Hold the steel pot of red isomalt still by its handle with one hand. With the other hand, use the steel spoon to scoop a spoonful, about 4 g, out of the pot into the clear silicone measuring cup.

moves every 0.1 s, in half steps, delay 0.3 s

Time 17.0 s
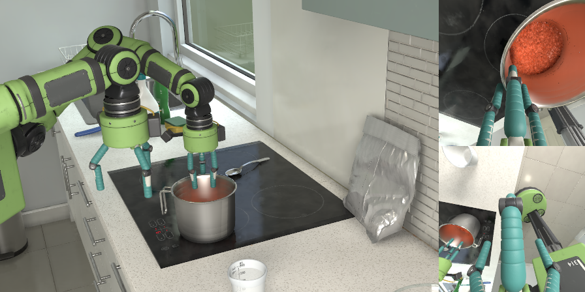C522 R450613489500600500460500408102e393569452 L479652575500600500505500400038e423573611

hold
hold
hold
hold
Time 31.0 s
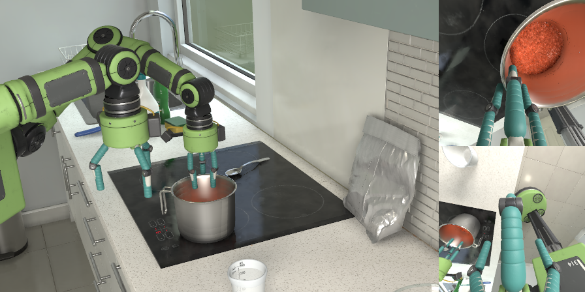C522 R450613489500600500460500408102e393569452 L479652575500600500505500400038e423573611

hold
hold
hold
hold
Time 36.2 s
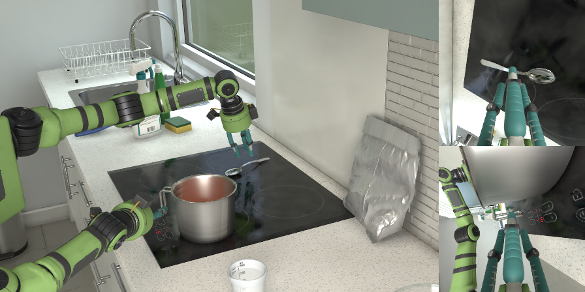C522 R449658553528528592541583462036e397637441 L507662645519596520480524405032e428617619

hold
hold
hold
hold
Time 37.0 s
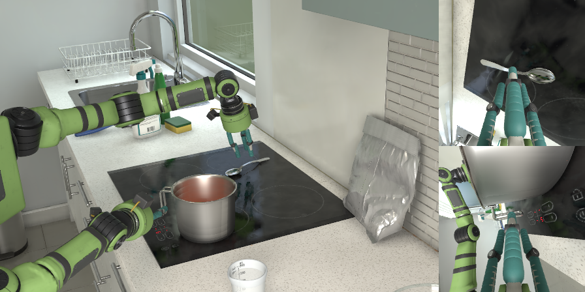C522 R449658553528528592541583462036e397637441 L507662645519596520480524405032e428617619

hold
hold
hold
hold
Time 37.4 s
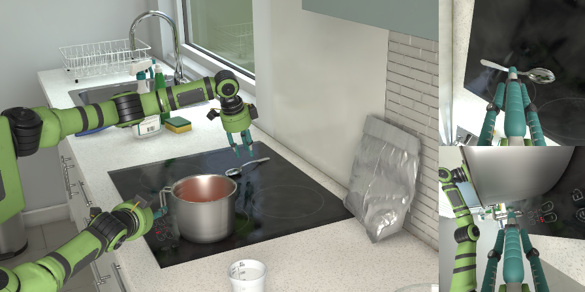C522 R449658553528528592541583462036e397637441 L507662645519596520480524405032e428617619

hold
hold
hold
hold
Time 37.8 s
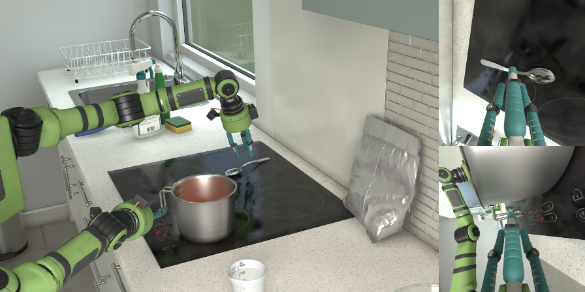C522 R449658553528528592541583462036e397637441 L507662645519596520480524405032e428617619

hold
hold
hold
hold
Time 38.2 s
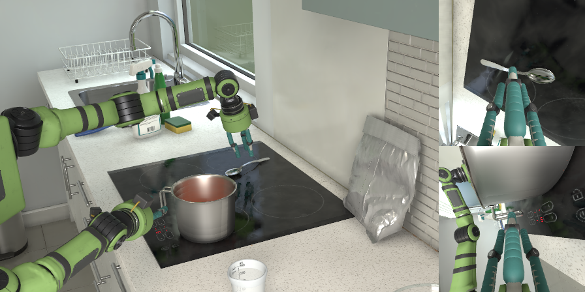C522 R449658553528528592541583462036e397637441 L507662645519596520480524405032e428617619

hold
hold
hold
hold
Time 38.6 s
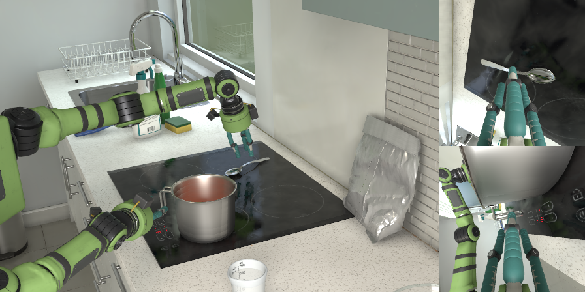C522 R449658553528528592541583462036e397637441 L507662645519596520480524405032e428617619

hold
hold
hold
hold
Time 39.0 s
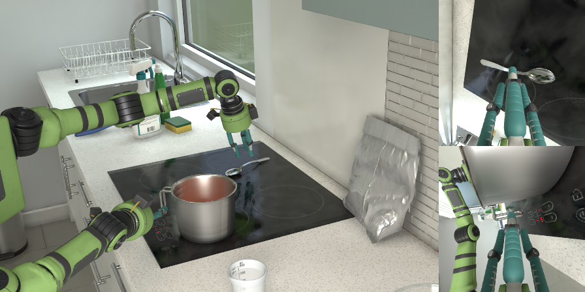C522 R449658553528528592541583462036e397637441 L507662645519596520480524405032e428617619

hold
hold
hold
hold
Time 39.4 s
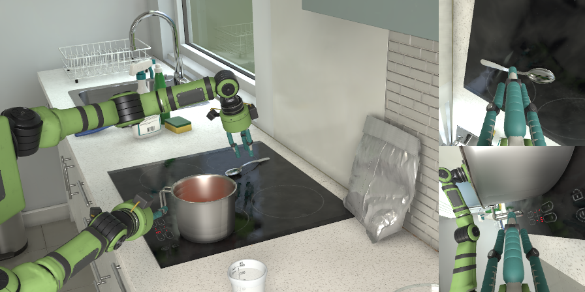C522 R449658553528528592541583462036e397637441 L507662645519596520480524405032e428617619

hold
hold
hold
hold
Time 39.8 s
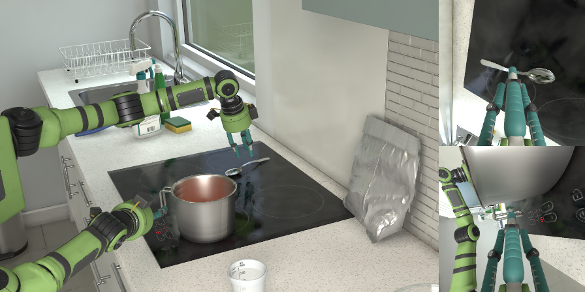C522 R449658553528528592541583462036e397637441 L507662645519596520480524405032e428617619

hold
hold
hold
hold
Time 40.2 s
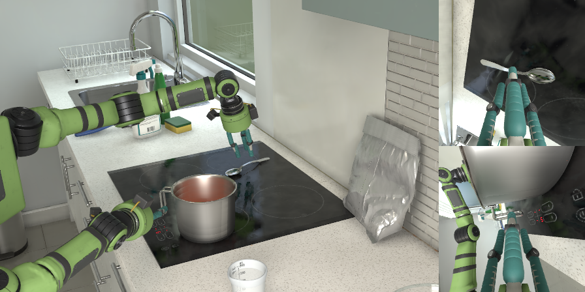C522 R449658553528528592541583462036e397637441 L507662645519596520480524405032e428617619

hold
hold
hold
hold
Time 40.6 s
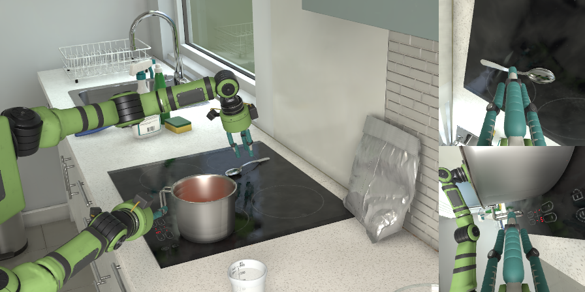C522 R449658553528528592541583462036e397637441 L507662645519596520480524405032e428617619

hold
hold
hold
hold
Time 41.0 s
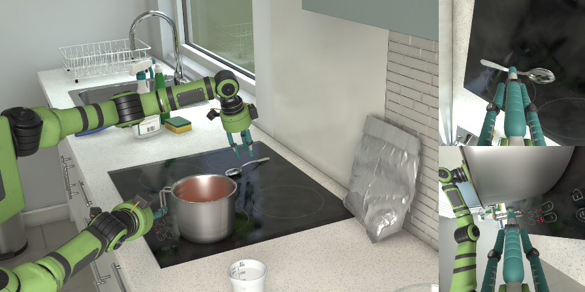C522 R449658553528528592541583462036e397637441 L507662645519596520480524405032e428617619

hold
hold
hold
hold
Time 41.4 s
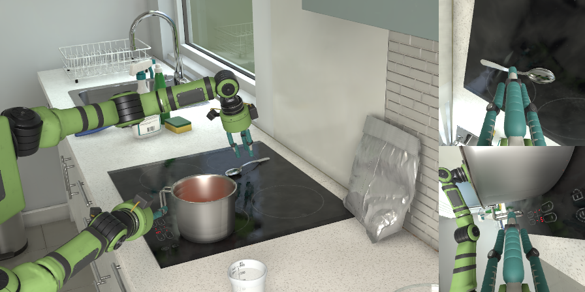C522 R449658553528528592541583462036e397637441 L507662645519596520480524405032e428617619

hold
hold
hold
hold
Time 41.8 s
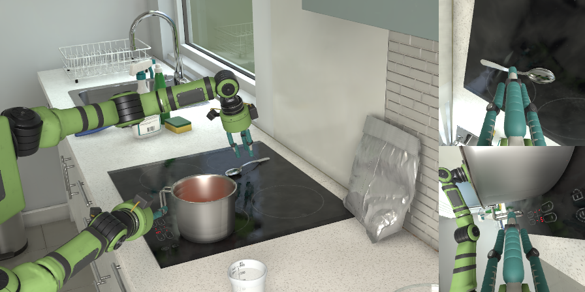C522 R449658553528528592541583462036e397637441 L507662645519596520480524405032e428617619

hold
hold
hold
hold
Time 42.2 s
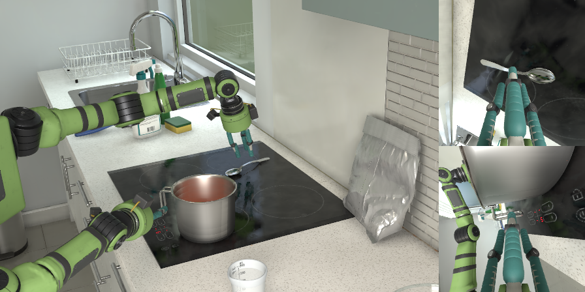C522 R449658553528528592541583462036e397637441 L507662645519596520480524405032e428617619

hold
hold
hold
hold
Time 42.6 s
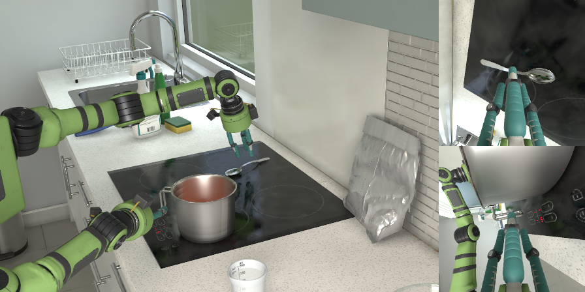C522 R449658553528528592541583462036e397637441 L507662645519596520480524405032e428617619

hold
hold
hold
hold
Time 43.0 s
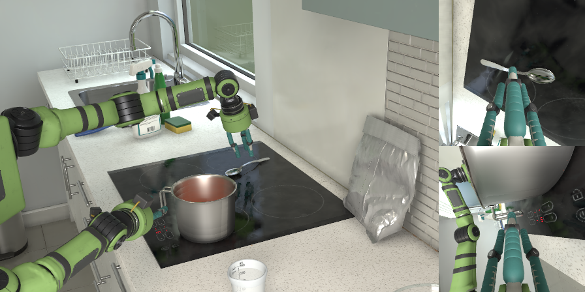C522 R449658553528528592541583462036e397637441 L507662645519596520480524405032e428617619

hold
hold
hold
hold
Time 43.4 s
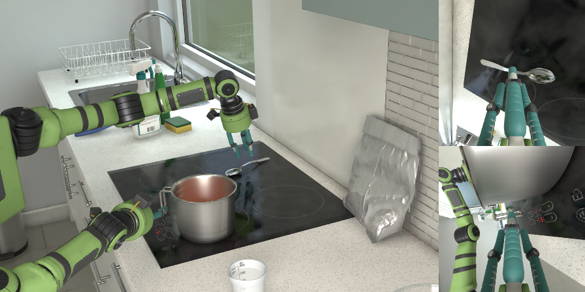C522 R449658553528528592541583462036e397637441 L507662645519596520480524405032e428617619

hold
hold
hold
hold
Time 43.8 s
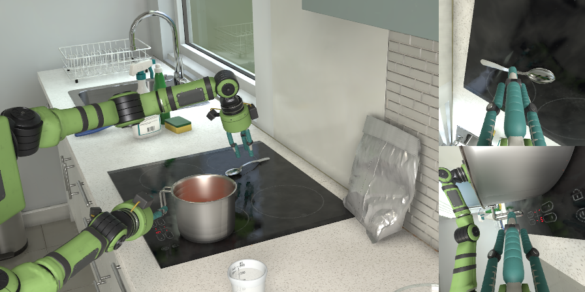C522 R449658553528528592541583462036e397637441 L507662645519596520480524405032e428617619

hold
hold
hold
hold
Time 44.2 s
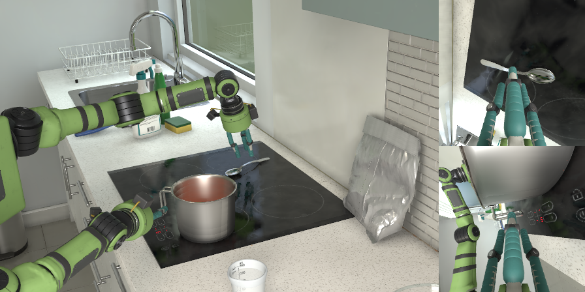C522 R449658553528528592541583462036e397637441 L507662645519596520480524405032e428617619

hold
hold
hold
hold
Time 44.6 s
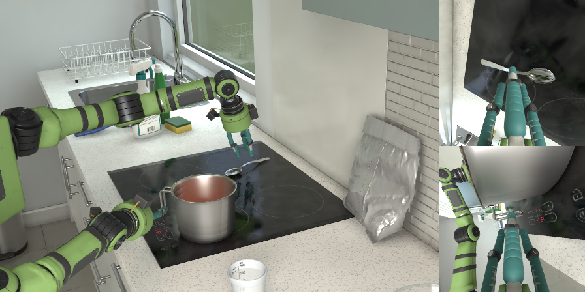C522 R449658553528528592541583462036e397637441 L507662645519596520480524405032e428617619

hold
hold
hold
hold
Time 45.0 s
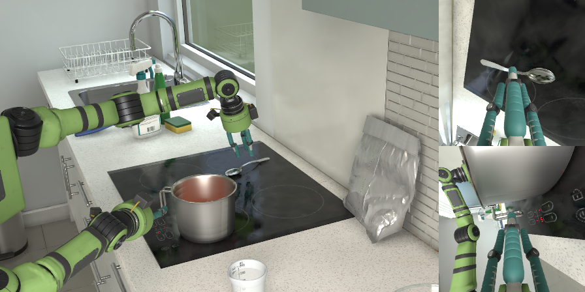C522 R449658553528528592541583462036e397637441 L507662645519596520480524405032e428617619

hold
hold
hold
hold
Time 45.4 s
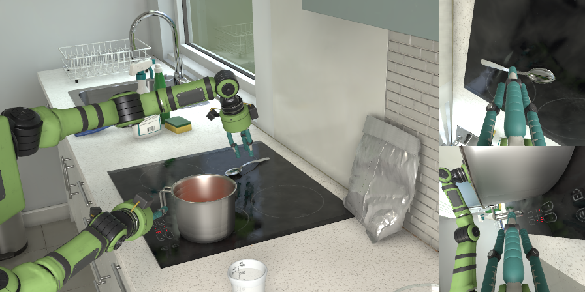C522 R449658553528528592541583462036e397637441 L507662645519596520480524405032e428617619

hold
hold
hold
hold
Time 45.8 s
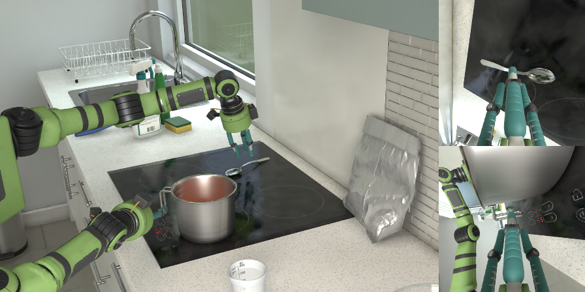C522 R449658553528528592541583462036e397637441 L507662645519596520480524405032e428617619

hold
hold
hold
hold
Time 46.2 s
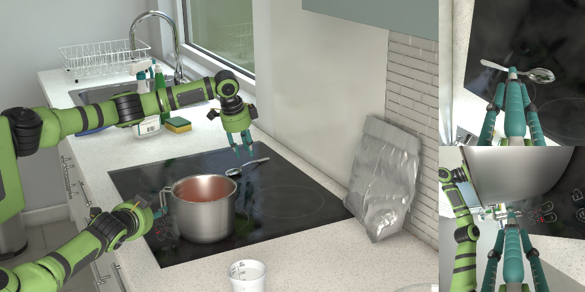C522 R449658553528528592541583462036e397637441 L507662645519596520480524405032e428617619

hold
hold
hold
hold
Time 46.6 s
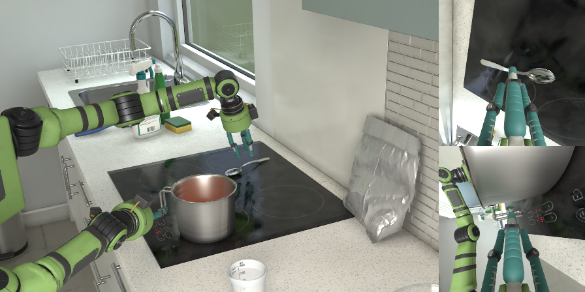C522 R449658553528528592541583462036e397637441 L507662645519596520480524405032e428617619

hold
hold
hold
hold
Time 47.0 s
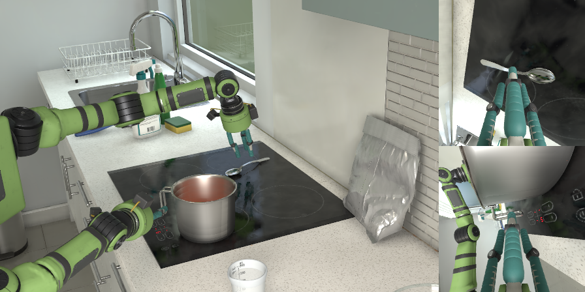C522 R449658553528528592541583462036e397637441 L507662645519596520480524405032e428617619

hold
hold
hold
hold
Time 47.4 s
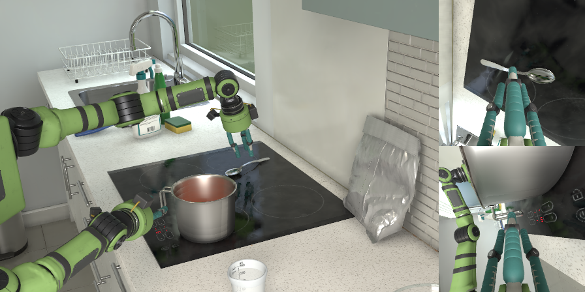C522 R449658553528528592541583462036e397637441 L507662645519596520480524405032e428617619

hold
hold
hold
hold
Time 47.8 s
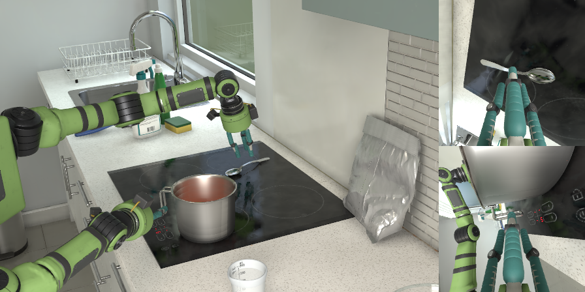C522 R449658553528528592541583462036e397637441 L507662645519596520480524405032e428617619

hold
hold
hold
hold
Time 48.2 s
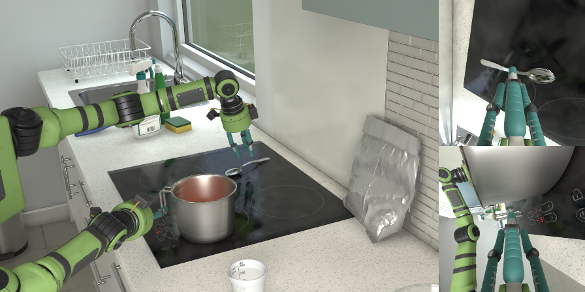C522 R449658553528528592541583462036e397637441 L507662645519596520480524405032e428617619

hold
hold
hold
hold
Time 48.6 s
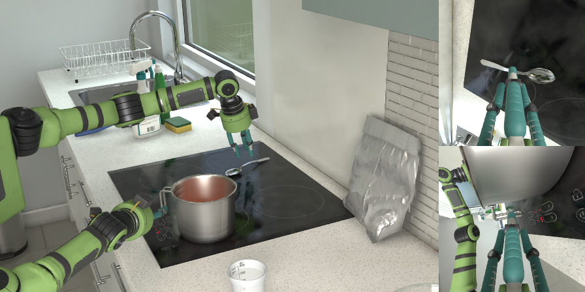C522 R449658553528528592541583462036e397637441 L507662645519596520480524405032e428617619

hold
hold
hold
hold
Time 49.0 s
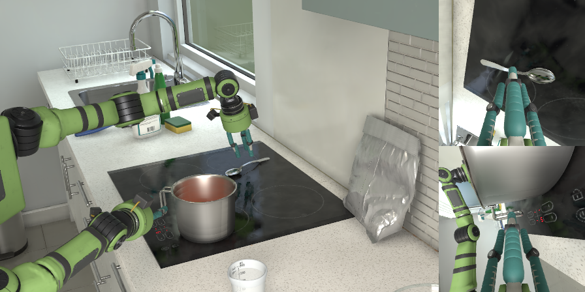C522 R449658553528528592541583462036e397637441 L507662645519596520480524405032e428617619

hold
hold
hold
hold
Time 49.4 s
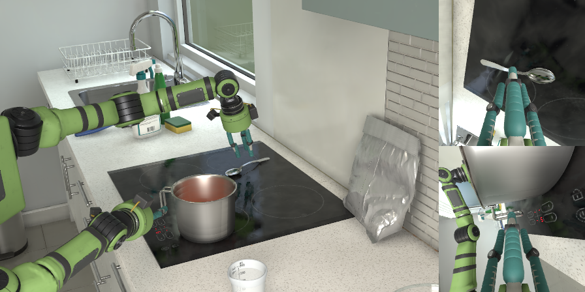C522 R449658553528528592541583462036e397637441 L507662645519596520480524405032e428617619

hold
hold
hold
L501512502
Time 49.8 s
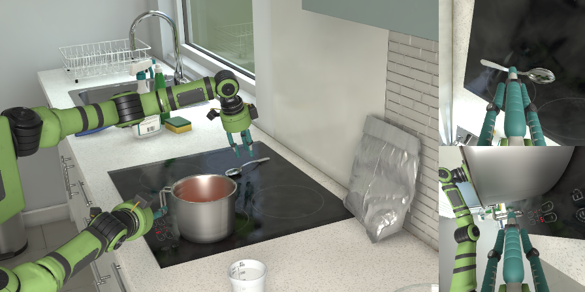C522 R449658553528528592541583462036e397637441 L507662645519596520480524405032e428617619

L503524505
L506538508
L508546508
L508544508
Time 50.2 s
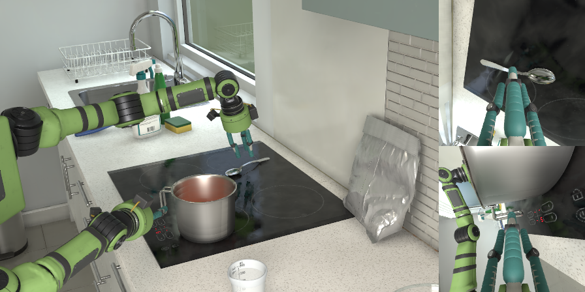C522 R449658553528528592541583462036e397637441 L507663645519596520480524405032e428617619

L506536508
L503522505
hold
hold
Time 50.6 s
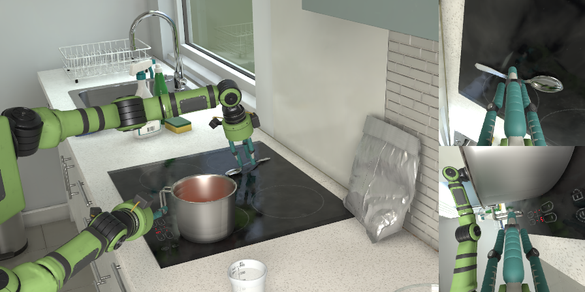C522 R449658553529528592541583462036e397637441 L508669646519596520480524405032e430619617

hold
L500498500
L498500500500500500468
L500500500
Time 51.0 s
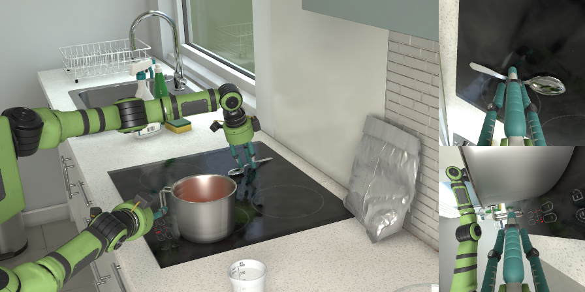C522 R449658553528528592541583462036e397637441 L509672647519596520480524405032e430620616

hold
hold
hold
hold
